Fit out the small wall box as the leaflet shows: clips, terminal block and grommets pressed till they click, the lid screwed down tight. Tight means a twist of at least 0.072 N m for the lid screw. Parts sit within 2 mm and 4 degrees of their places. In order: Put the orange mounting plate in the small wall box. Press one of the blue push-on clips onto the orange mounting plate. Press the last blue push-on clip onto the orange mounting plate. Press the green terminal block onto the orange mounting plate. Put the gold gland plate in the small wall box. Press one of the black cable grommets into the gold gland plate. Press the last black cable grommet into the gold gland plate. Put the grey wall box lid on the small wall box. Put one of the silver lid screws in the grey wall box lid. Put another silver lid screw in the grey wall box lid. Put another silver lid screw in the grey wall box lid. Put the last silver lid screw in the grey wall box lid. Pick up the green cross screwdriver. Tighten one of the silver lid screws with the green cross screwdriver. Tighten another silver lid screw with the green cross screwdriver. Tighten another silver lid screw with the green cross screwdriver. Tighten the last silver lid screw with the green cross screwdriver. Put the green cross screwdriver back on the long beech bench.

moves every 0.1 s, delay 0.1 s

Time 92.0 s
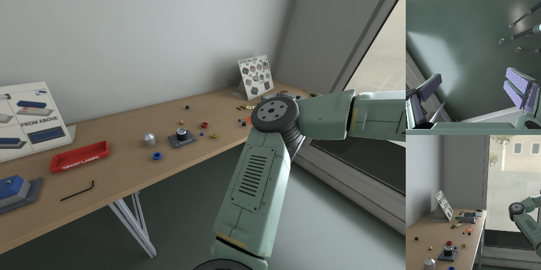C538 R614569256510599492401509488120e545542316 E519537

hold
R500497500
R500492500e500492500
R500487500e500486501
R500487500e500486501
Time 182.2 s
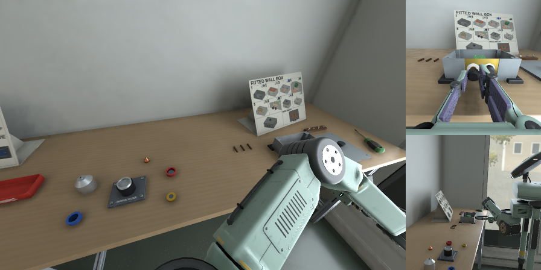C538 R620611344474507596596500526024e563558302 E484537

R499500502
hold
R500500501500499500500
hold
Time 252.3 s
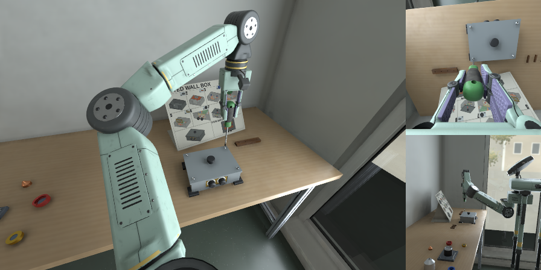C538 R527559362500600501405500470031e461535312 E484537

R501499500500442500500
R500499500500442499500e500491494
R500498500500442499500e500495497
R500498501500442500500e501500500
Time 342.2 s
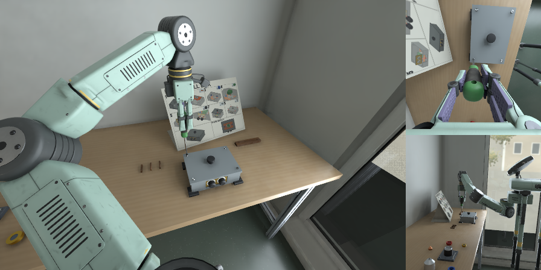C537 R487562351499600500521500402031e432539291 E484537

R500503500500561499500e498504500
R500503499500561499500e498501498
R500503499500561500500e498502499
R500503499500561500500e498503500
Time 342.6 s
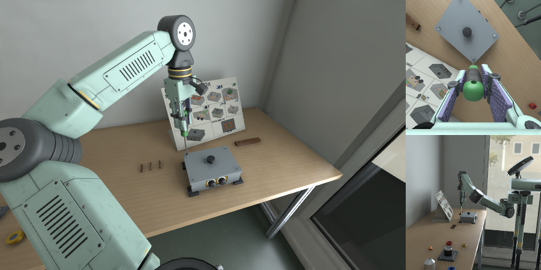C537 R487562351500600500438500422031e432539290 E484537

R500503500500558500500e499499498
R500503500500550499500e499500499
R500503500500539499500
R500503500499536500500e499506503
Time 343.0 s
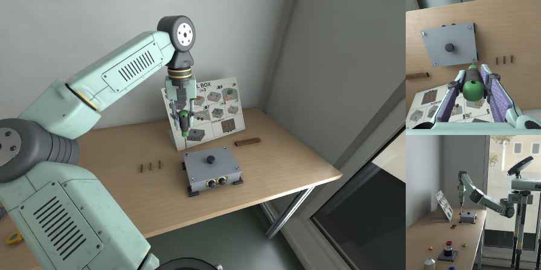C537 R487562351500600501400500493031e432539290 E484537

R500503501499532500500e499500499
R500503500500520499500
R500503500500508499500
hold
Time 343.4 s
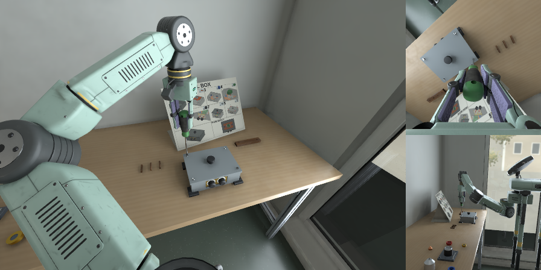C537 R487563350500600501406499535031e432540290 E484537

hold
R500490501
R504478499499497499500
R521471492500478500500
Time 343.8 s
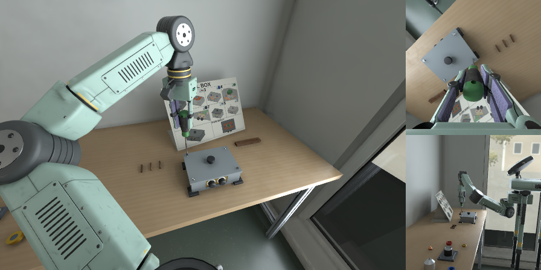C538 R487562350500600500407500536031e432540290 E484537

R540478485501458501500e521462492
R549491483500449501500e523463491
R549498483500449500500e521479503
R551500482500447499500e519493515
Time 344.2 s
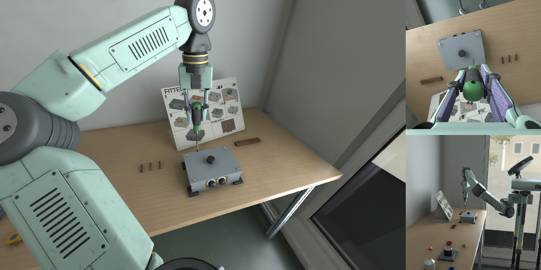C537 R501553346499600500401499486031e440527288 E484537

R551501483500448499500e520500522
R550502483500448499500e523502524
R547502483500449499500e524502522
R538506486500446499500e519502517
